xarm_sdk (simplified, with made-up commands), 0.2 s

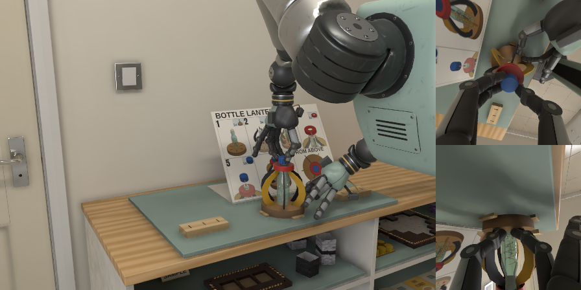R 480 -52 49, 40 67 -63, -87 50 -2, 6, tips 0 -12 145, 23 101 131, 0 11 147, -23 101 130. L 509 5 175, 1 -1 -100, -97 -24 -1, 19, tips 0 20 144, 23 -13 146, 0 -17 146, -23 -81 144. Base. Camera -399 684 458, 86 -46 -22, -47 -88 -1
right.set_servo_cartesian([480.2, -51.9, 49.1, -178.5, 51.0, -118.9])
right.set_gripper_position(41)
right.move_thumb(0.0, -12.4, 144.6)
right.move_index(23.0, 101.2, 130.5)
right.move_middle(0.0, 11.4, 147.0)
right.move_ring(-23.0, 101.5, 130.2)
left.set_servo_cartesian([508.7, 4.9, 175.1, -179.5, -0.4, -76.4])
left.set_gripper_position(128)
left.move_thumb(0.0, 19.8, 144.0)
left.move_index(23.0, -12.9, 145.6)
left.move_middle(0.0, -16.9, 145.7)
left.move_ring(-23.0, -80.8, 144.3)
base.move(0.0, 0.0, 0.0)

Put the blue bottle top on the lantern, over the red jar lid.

right.set_servo_cartesian([480.4, -49.9, 39.0, -179.5, 50.0, -119.6])
right.set_gripper_position(209)
right.move_thumb(0.0, -23.7, 148.5)
right.move_index(23.0, 103.0, 128.7)
right.move_middle(0.0, 24.9, 150.5)
right.move_ring(-23.0, 103.6, 128.0)
left.set_servo_cartesian([509.7, 3.7, 175.3, -179.8, -0.4, -76.4])
left.set_gripper_position(36)
left.move_thumb(0.0, 15.7, 143.0)
left.move_index(23.0, -10.9, 144.6)
left.move_middle(0.0, -13.9, 144.7)
left.move_ring(-23.0, -80.4, 144.4)
base.move(0.0, -0.1, 0.0)
